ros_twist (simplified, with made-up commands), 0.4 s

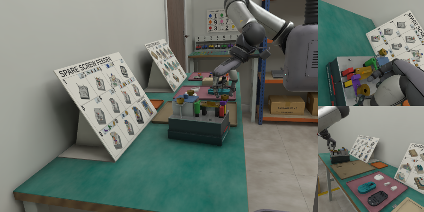R 328 171 141, -1 0 -100, 92 38 -1, 18, tips 12 18 104, 13 61 105, 5 36 59, -8 34 53. Base. Camera 299 1000 369, 27 -91 -30, -96 -27 -6

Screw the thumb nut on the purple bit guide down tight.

twist: {linear: {x: -0.001, y: -0.002, z: 0.000}, angular: {x: 0.00, y: 0.00, z: 1.81}}
gripper: {position: 0.018}
thumb: {thumb_x: 0.000, thumb_y: 0.000, thumb_z: 0.000}
index: {index_x: 0.000, index_y: 0.000, index_z: 0.000}
middle: {middle_x: 0.000, middle_y: 0.000, middle_z: 0.000}
ring: {ring_x: 0.000, ring_y: 0.000, ring_z: 0.003}
cmd_vel: {linear: {x: 0.000, y: 0.000}, angular: {z: 0.000}}
